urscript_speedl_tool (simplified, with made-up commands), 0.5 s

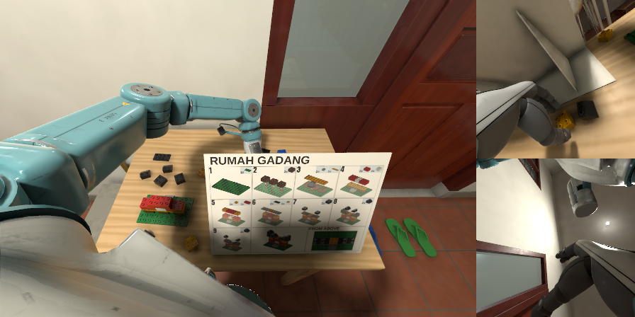R 355 156 69, 24 -38 89, -68 -72 -12, 96, tips 15 -12 123, 21 106 124, 4 106 125. L 50 548 359, 0 100 0, -37 0 93, 45, tips 15 -17 124, 21 -77 125, 5 -77 125. Base. Head 29 52. Camera 586, 0 78 62, 100 0 0

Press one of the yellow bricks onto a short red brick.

right: speedl(in_tool([0.000, 0.000, 0.000, 0.00, 0.00, 0.00]), a=5)
right: rq_move(0)
right: set_thumb([0.000, 0.000, 0.000])
right: set_index([0.000, 0.000, 0.000])
right: set_middle([0.000, 0.000, 0.000])
left: speedl(in_tool([-0.001, 0.001, 0.029, 0.00, 0.00, 0.00]), a=5)
left: rq_move(160)
left: set_thumb([0.001, -0.001, 0.001])
left: set_index([0.000, 0.004, 0.002])
left: set_middle([0.000, 0.001, 0.001])
set_base([0.000, 0.000, 0.000])
set_head([0.00, 0.00])
